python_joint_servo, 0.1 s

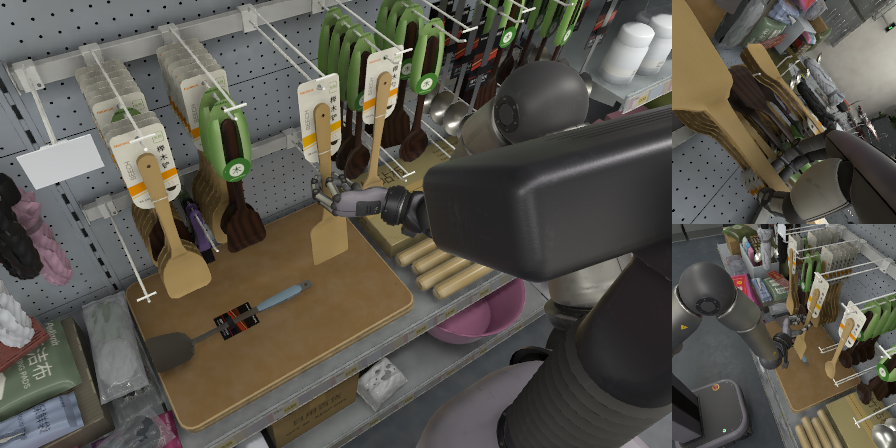R joints 136 7 -6 122 -49 80 -80, 555 -109 415, 100 2 0, -2 100 0, 17, tips 15 25 104, 20 55 105, 5 55 105, -8 36 47. Torso joints 723. Camera 36 216 1014, 54 -36 -76, -53 -85 2
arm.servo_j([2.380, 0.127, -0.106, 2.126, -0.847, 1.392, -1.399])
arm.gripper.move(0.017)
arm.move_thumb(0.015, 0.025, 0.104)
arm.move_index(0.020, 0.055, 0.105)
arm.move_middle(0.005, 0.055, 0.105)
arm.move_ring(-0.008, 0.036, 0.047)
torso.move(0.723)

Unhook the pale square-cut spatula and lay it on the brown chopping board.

arm.servo_j([2.387, 0.126, -0.106, 2.138, -0.845, 1.397, -1.404])
arm.gripper.move(0.002)
arm.move_thumb(0.012, 0.034, 0.101)
arm.move_index(0.019, 0.051, 0.104)
arm.move_middle(0.005, 0.049, 0.103)
